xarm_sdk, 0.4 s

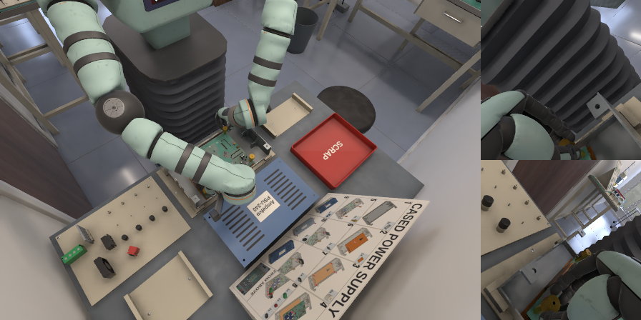R 470 -211 49, 0 0 -100, -99 -15 0, 19, tips 13 23 105, 18 56 105, 3 55 105. L 333 -21 48, -1 0 -100, 99 13 -1, 6, tips 14 -29 105, 17 -46 105, 3 -50 106. Base. Camera 699 -352 731, -31 37 -88, 65 75 8
right.set_servo_cartesian([469.6, -211.2, 48.6, -179.8, 0.0, -81.1])
right.set_gripper_position(203)
right.move_thumb(12.7, 23.4, 104.6)
right.move_index(17.6, 55.6, 105.2)
right.move_middle(3.2, 55.0, 104.9)
left.set_servo_cartesian([332.5, -21.2, 48.4, -179.5, -0.1, 97.6])
left.set_gripper_position(64)
left.move_thumb(13.9, -29.4, 104.6)
left.move_index(17.3, -46.0, 105.2)
left.move_middle(3.3, -50.1, 105.9)
base.move(0.0, 0.0, 0.0)

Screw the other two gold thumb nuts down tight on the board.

right.set_servo_cartesian([468.7, -213.3, 48.7, -179.8, 0.1, -81.1])
right.set_gripper_position(199)
right.move_thumb(12.5, 23.7, 104.6)
right.move_index(17.5, 55.1, 105.1)
right.move_middle(3.1, 55.1, 104.8)
left.set_servo_cartesian([332.1, -24.2, 48.9, -179.6, 0.0, 97.7])
left.set_gripper_position(0)
left.move_thumb(9.2, -42.4, 99.6)
left.move_index(16.7, -39.5, 102.8)
left.move_middle(4.3, -41.0, 101.9)
